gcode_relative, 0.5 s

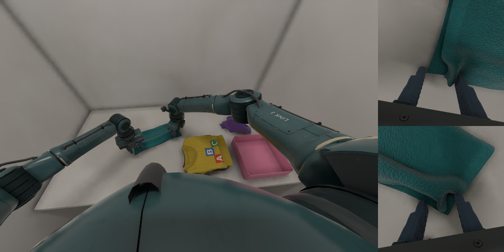R 561 -56 814, 9 6 -99, 80 -60 4, 42. L 494 167 817, 1 0 -100, 25 -97 0, 46. Base. Head -14 50. Camera 104 -19 1401, 62 -16 -77, -24 -97 0

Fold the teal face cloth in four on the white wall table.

T1 G91 G1 X0.1 Y2.6 Z28.5 A0.6 B-0.7 C-3.2 S44.6
T2 G91 G1 X-0.8 Y4.6 Z32.3 A-0.4 B-1.2 C1.6 S46.1
